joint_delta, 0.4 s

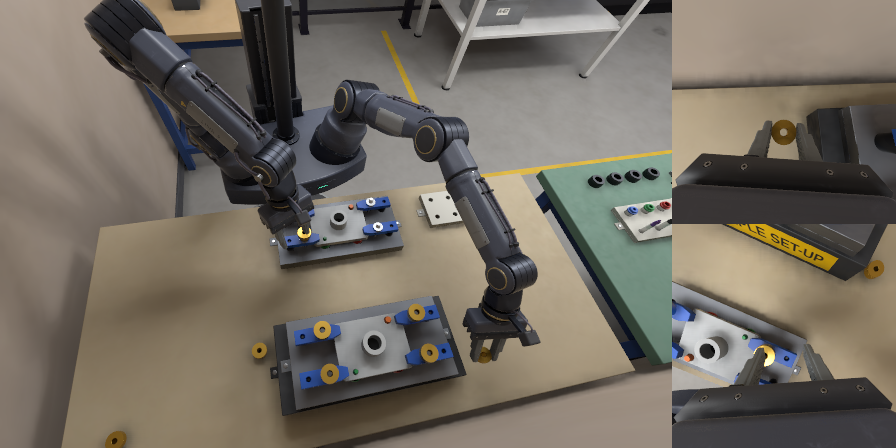R joints -24 16 3 114 -27 49 23, 405 -89 134, 21 7 -98, 34 -94 0, 54. L joints 2 65 -3 34 -7 51 -21, 789 233 76, 51 -14 -85, -27 -96 0, 33. Torso joints 513. Base. Camera 769 -155 833, -45 21 -87, 34 94 6

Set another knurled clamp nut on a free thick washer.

R614487453461520457372499 L460309487794486405529467 B500500500
